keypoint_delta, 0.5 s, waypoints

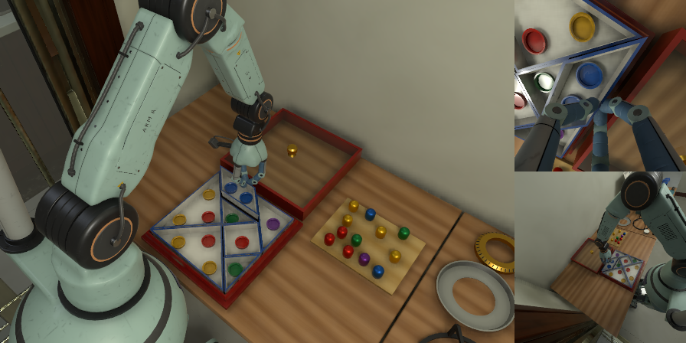R -38 857 726, -8 99 -8, 64 11 76, 0, tips 0 -10 146, 5 3 145, -5 3 146. Base. Camera 920, -1 75 66, 100 1 0

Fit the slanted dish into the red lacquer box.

R500518502478496474522504526t500526483i470482471m530482471 B500500500
